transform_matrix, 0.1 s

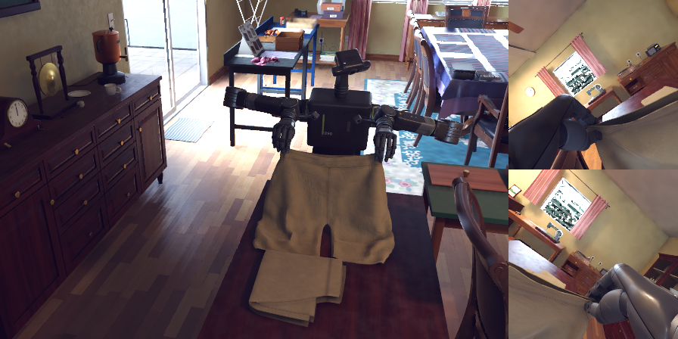R 609 -167 304, 60 0 -80, 80 0 60, 0, tips 15 38 125, 21 50 126, 3 48 125, -13 47 122, -28 49 109. L 608 170 304, 61 0 -80, -80 0 -61, 0, tips 16 -40 125, 22 -53 126, 6 -51 128, -12 -47 122, -28 -49 110. Base. Camera 2243 65 1026, -88 -19 -44, -21 98 0
right matrix: 0.002 0.798 0.602 0.609 1.000 -0.002 -0.001 -0.167 0.000 0.602 -0.798 0.304; gripper: 0.000; thumb: 0.015 0.038 0.125; index: 0.021 0.050 0.126; middle: 0.003 0.048 0.125; ring: -0.013 0.047 0.122; little: -0.028 0.049 0.109
left matrix: 0.002 -0.796 0.605 0.608 -1.000 -0.004 -0.002 0.170 0.004 -0.605 -0.796 0.304; gripper: 0.000; thumb: 0.016 -0.040 0.125; index: 0.022 -0.053 0.126; middle: 0.006 -0.051 0.128; ring: -0.012 -0.047 0.122; little: -0.028 -0.049 0.110
base: 0.000 0.000 0.000

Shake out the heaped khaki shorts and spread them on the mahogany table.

right matrix: 0.002 0.824 0.566 0.578 1.000 -0.001 -0.002 -0.166 -0.001 0.566 -0.824 0.275; thumb: 0.020 0.073 0.107; index: 0.019 0.029 0.115; middle: 0.005 0.038 0.119
left matrix: 0.003 -0.818 0.575 0.577 -1.000 -0.002 0.002 0.169 0.000 -0.575 -0.818 0.275; thumb: 0.020 -0.077 0.107; index: 0.019 -0.032 0.117; middle: 0.005 -0.037 0.120
